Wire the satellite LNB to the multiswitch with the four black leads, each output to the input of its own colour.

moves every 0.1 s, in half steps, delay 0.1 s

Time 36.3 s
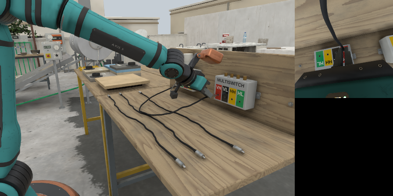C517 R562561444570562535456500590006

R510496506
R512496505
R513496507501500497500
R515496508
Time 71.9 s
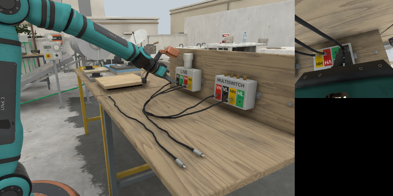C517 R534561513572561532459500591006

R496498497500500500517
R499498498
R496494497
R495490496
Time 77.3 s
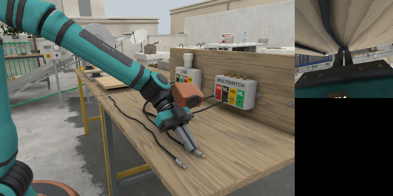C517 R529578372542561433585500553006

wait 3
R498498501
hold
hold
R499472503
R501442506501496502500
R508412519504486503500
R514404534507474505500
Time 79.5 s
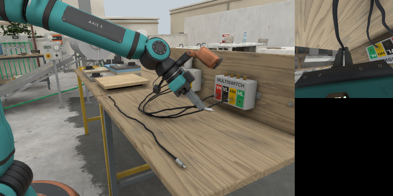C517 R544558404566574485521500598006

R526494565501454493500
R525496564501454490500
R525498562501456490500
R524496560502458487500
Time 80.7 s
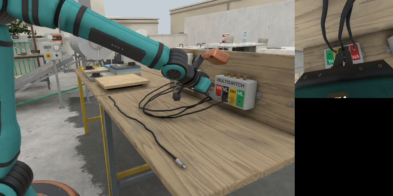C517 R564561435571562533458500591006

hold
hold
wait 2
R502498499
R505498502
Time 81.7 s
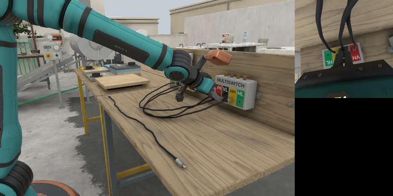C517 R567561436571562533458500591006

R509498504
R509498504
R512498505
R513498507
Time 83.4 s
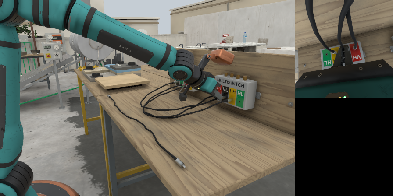C517 R569561437572561533458500591006

R498496501
R497494499
R495490498
R484476495
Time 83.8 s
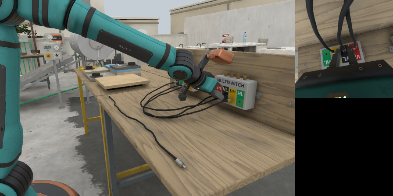C517 R569561437571561533458500591022

R468462495500498500500
R439448501500488500500
R414444517500478500500
R399456537500468500500
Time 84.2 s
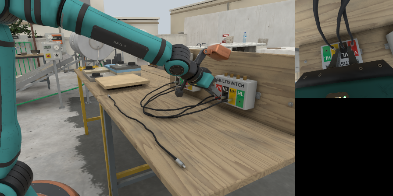C517 R562554437570562536454500589022

R397476554500462500500
R401494565500458500500
R404502570501456502500
R404504570501456502500
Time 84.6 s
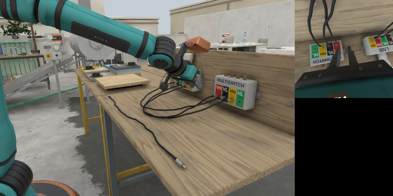C517 R544550446560562551435501576022

R404504570501454502500
R402504571500454500500
R404506570501454502500
R404504570501456502500
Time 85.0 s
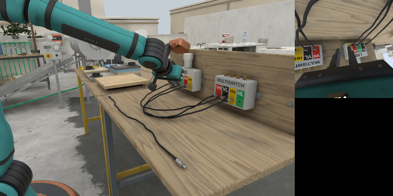C517 R527552459544562565417501555022

R404506570501456502500
R404506570501456502500
R404506570501454502500
R403506569501454502500
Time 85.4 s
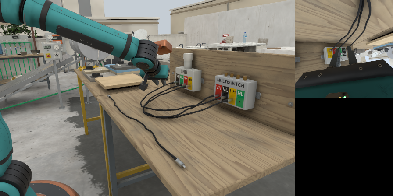C517 R510553472525562574405500531022

R403506569501456502500
R403506569501456502500
R403504569501456502500
R403504569501454502500
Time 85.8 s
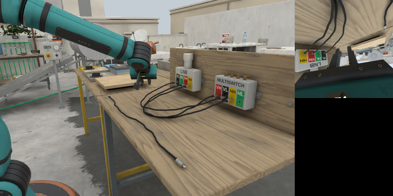C517 R493554484504562578400500505022

R405506568502454499500
R405506568502456499500
R405510568501456502500
R406520574501460502500
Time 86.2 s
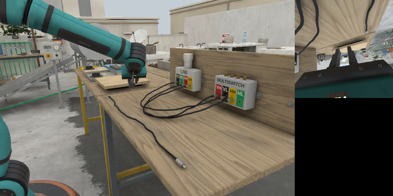C517 R476555496483562577403501477022

R412534577501464502500
R427548571501474502500
R445552562501482502500
R467540541
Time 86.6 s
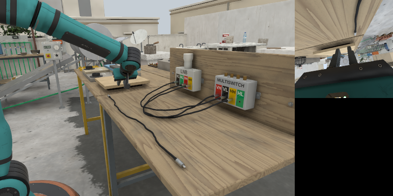C517 R461562509467562572409500458022

R483526523
R493510508500500500500
hold
hold
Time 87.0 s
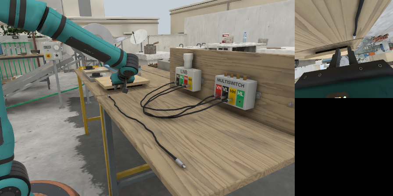C517 R458567514465561571410500456022

hold
R483498493
R467498486500502500500
R450498479500504500500
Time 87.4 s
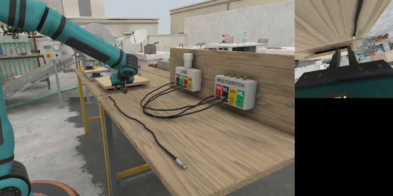C517 R456567513465561571410500456022

R445498475
R455500481500504500500
R471498488
R485498494
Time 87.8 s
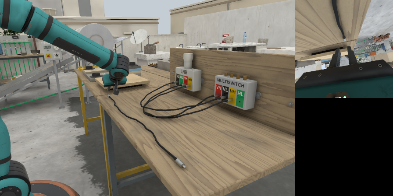C517 R448567510467561572409500459022

hold
hold
hold
R495518503
R490538507
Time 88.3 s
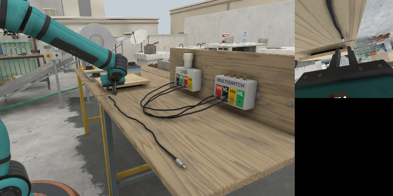C517 R448567510467561572409500459022

R490550510
R491548509502500499500
R496536505
R496524502
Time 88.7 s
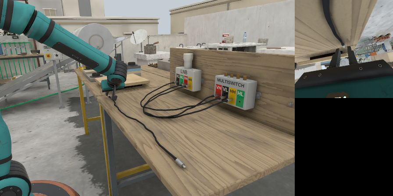C517 R446576512467561572409500459022

hold
hold
hold
R499496498500500500477
hold
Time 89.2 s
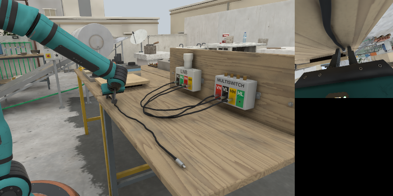C517 R446578512467561572409500459022

hold
hold
hold
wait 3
R499472498499500498500
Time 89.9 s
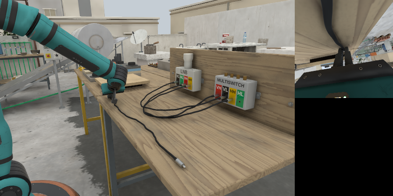C517 R446578512467561572409500459006

R504446498497502499500
R513416495491510496500
R528408494485518494500
R541420491480526493500
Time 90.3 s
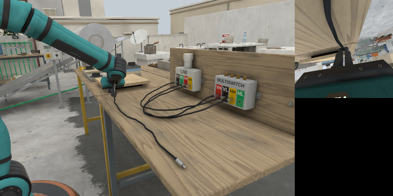C517 R449566512472565570407500463006

R552446490477530492500
R556472490475532491500
R559486491473534492500
R561492490474536494500
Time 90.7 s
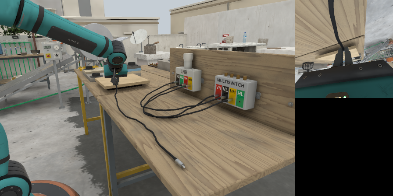C517 R459560510488577563402500482006

R562494489476538497500
R564494488478538498500
R566494487481538499500
R568496486484540500500
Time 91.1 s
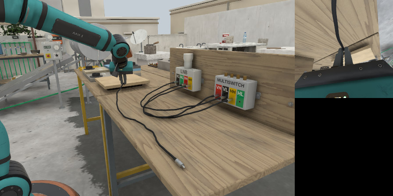C517 R470559508502585553400500505006

R570496487487542500500
R572494486491544500500
R574494485496544500500
R573494483499544498500
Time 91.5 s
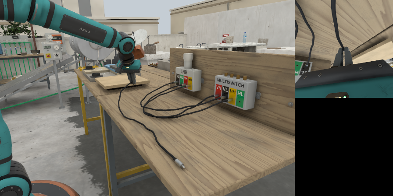C517 R484559506515588545405500532006

R571494484503544496500
R572492486508542493500
R570492487511542492500
R568492486515540490500
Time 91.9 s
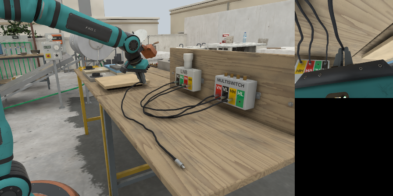C517 R497558504528586542417500556006

R565492485516540487500
R562494484516538484500
R560494485515536482500
R560494485515536478500
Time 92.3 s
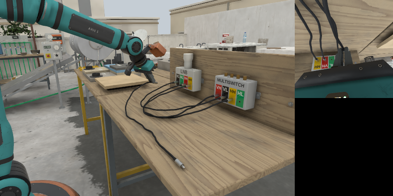C517 R509557502545579541433500574006

R560494488514534476500
R564498492514532476500
R567502498514530476500
R575510507512526480500
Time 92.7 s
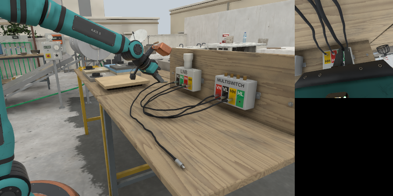C517 R521557500564568537450500586006

R579518516509520484500
R564518517
R541514512
R516502505501502497500
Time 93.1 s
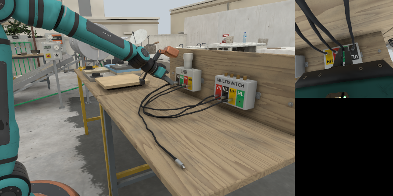C517 R533561503571562533457500590006

R504496500
hold
R499498498
R499498498
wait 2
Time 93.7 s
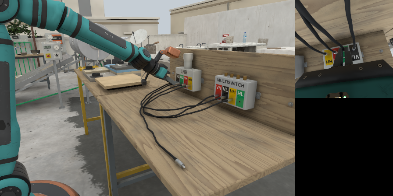C517 R534561503572561533458500591006

hold
hold
hold
R498496496
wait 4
R504498500
R507498501501500502500
R510498501
R511498503
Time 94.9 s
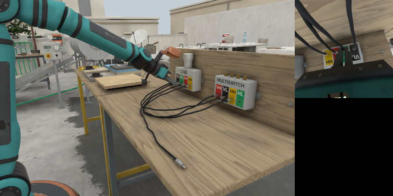C517 R535561504571562533458500591006

R511498503
R511496503
R511496503
R515496506
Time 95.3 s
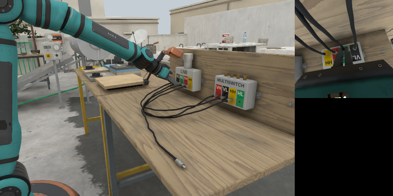C517 R536561504571562533458500591006

R517496507
R520496507
hold
hold
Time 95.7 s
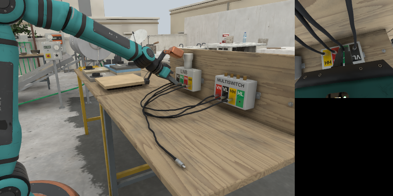C517 R538561505570563533458500591006

hold
R504496500
R498496496
R495496496
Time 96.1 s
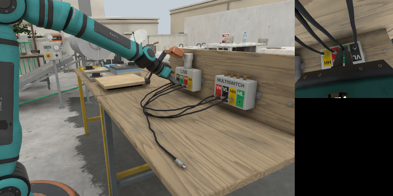C517 R538561505571563533458500591007

hold
R495496496
hold
hold
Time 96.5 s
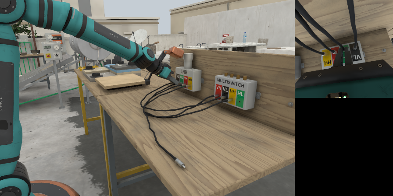C517 R538561505571562534458500591007

R496496497500502500516
R499496498
R498494496
R494488494
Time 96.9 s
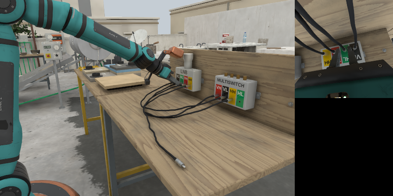C517 R538561505571562533458500591023

R482474487
R469458476500504500500
R457444446500512500500
R452444417500524500500
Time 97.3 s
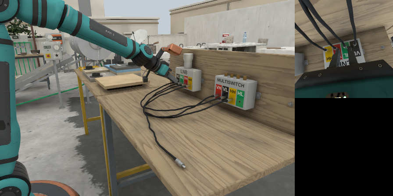C517 R533555501572562531461500592023

R455458388500534500500
R462480372500542500500
R473496367500546500500
R478504364500546500500
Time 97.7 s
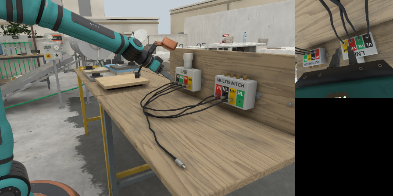C517 R527550480577562514483499599023

R478506364497548499500
R477506362497548499500
R476508365498548501500
R476506365500548500500
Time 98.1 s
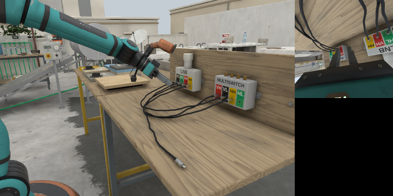C517 R523552456578562491512499599023

R478506364498548501500
R476506365498548501500
R476508365498548501500
R476506365497548499500
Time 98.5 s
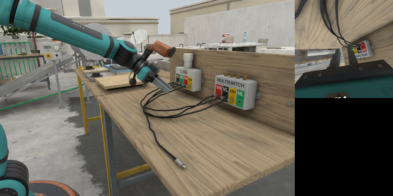C517 R519553431572562469540499592023

R476506365497548499500
R476506363498548501500
R476508365498548501500
R475506366498548501500
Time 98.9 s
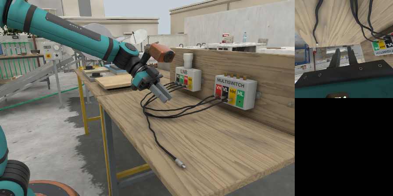C517 R515554407561562450564499577023

R475508366498548501500
R475510366498548501500
R482520366498544501500
R489532372500540500500
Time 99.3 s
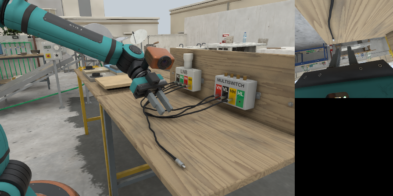C517 R511557383544562435583500555023

R501548388500530500500
R509556411498518501500
R511546444498508501500
R506526469
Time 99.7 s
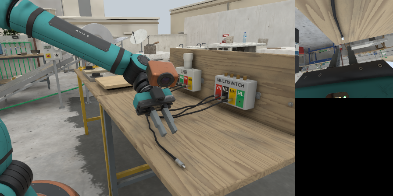C517 R512566366534562429590500544023

R503510489
R502504495
hold
hold
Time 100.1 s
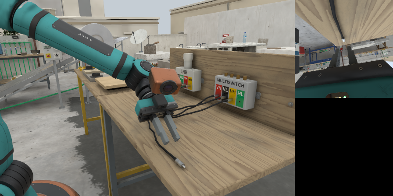C517 R513567365534562429590500543023

hold
hold
R498498501
hold
R497498504
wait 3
